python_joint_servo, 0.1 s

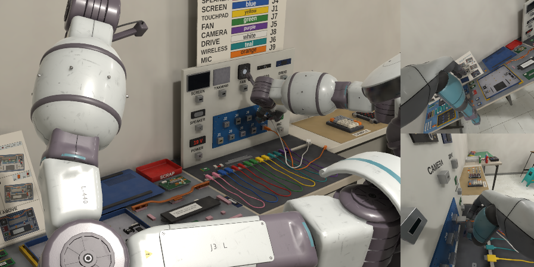R joints 118 39 -96 58 44 -79 142, 1020 -508 121, 57 -9 -82, -20 -98 -3, 0, tips 23 48 132, 28 71 134, 9 55 79. L joints 130 77 -56 110 86 -98 30, 607 460 483, 0 0 -100, -100 0 0, 119, tips 21 14 152, 30 -130 154, 6 -130 154. Torso joints 376. Base. Camera -397 959 887, 72 -58 -38, -63 -78 1
right.servo_j([2.064, 0.675, -1.671, 1.014, 0.767, -1.385, 2.472])
right.gripper.move(0.000)
right.move_thumb(0.023, 0.048, 0.132)
right.move_index(0.028, 0.071, 0.134)
right.move_middle(0.009, 0.055, 0.079)
left.servo_j([2.274, 1.349, -0.977, 1.914, 1.510, -1.711, 0.529])
left.gripper.move(0.119)
left.move_thumb(0.021, 0.014, 0.152)
left.move_index(0.030, -0.130, 0.154)
left.move_middle(0.006, -0.130, 0.154)
torso.move(0.376)
base.move(0.000, 0.000, 0.000)

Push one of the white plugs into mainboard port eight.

right.servo_j([2.064, 0.665, -1.671, 0.996, 0.768, -1.378, 2.455])
right.move_thumb(0.026, 0.062, 0.124)
right.move_index(0.030, 0.054, 0.126)
right.move_middle(0.009, 0.056, 0.080)
left.servo_j([2.272, 1.347, -0.979, 1.910, 1.508, -1.709, 0.528])
